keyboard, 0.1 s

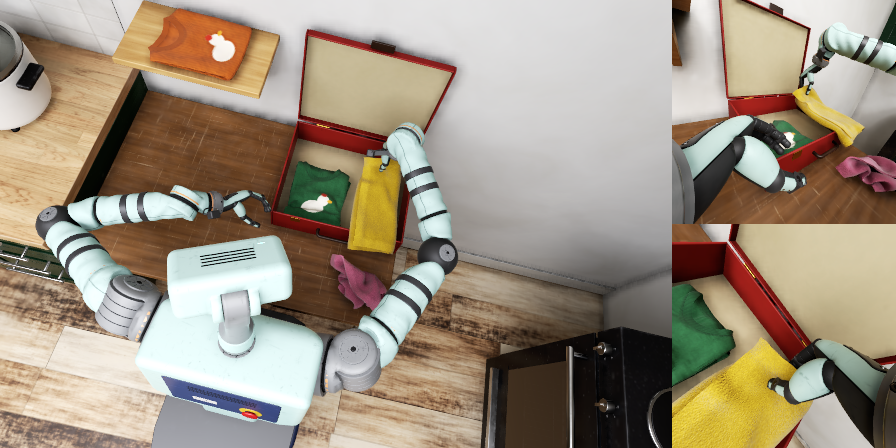R 271 1080 633, -3 95 -31, 9 31 95, 1, tips 19 35 103, 13 51 105, 3 48 104. L -63 1074 462, 72 58 -38, -46 0 -89, 37, tips 12 -14 105, 18 -64 105, 3 -64 105. Base. Camera 2036, 11 92 38, 99 -12 0

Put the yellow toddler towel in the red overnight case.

R> d1 f4 w5 i1 e1 x1 L> x1
